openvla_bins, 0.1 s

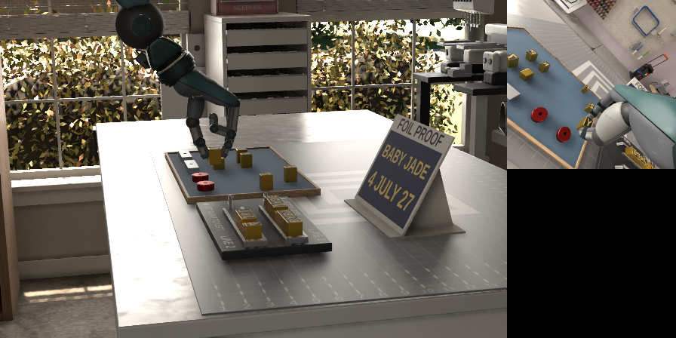R -62 -31 1383, 2 98 22, 98 -6 18, 7, tips 16 30 124, 16 60 125, 7 44 63. Base. Camera 348, -2 -98 -22

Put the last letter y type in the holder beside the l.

128 128 128 128 128 128 0 128 128 128 128 128 128 128 128 128 106 128 128
